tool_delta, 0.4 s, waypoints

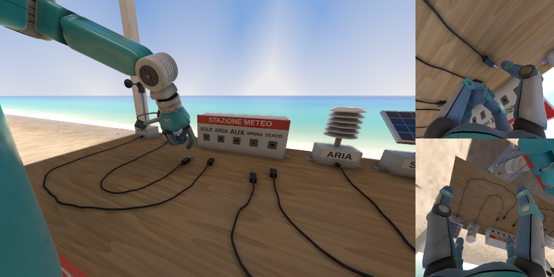R 331 -262 20, 0 100 0, -72 0 69, 126, tips 0 -73 123, 72 0 123, 0 72 123, -72 0 123. L -75 148 408, 16 93 34, -89 -1 45, 47, tips 0 45 123, -11 0 99, 0 -15 123, 17 0 78. Base. Head 44 17. Camera 228, 0 30 95, 100 0 0

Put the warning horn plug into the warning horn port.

R500500500 L509502566500501499501t500501500i495500494m500500500r500500502 B500500500 E499500
